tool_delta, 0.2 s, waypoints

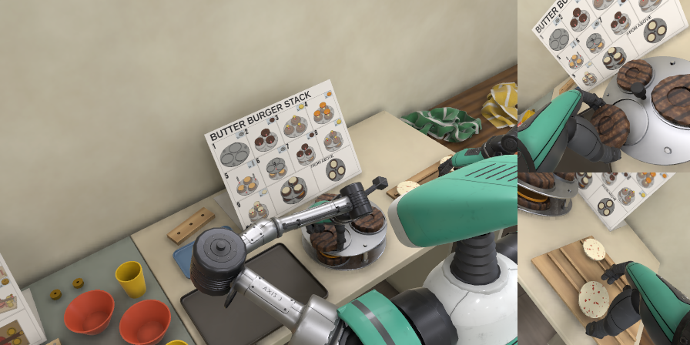R 450 992 1050, 0 100 0, -79 0 62, 80, tips 15 -1 124, 23 94 126, 6 94 126, -10 40 66, -21 39 59. L 65 938 857, 0 100 0, 64 0 -77, 77, tips 15 -2 125, 23 -95 127, 6 -93 125, -10 -43 56, -22 -42 51. Base. Camera 1038, -7 64 76, 99 11 0

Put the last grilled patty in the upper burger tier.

R501500499500500501499t500500500i500500500m500500500r500500499l500500500 L524494505500501512485t500490501i500500500m500509500r500500500l501501500 B500500500
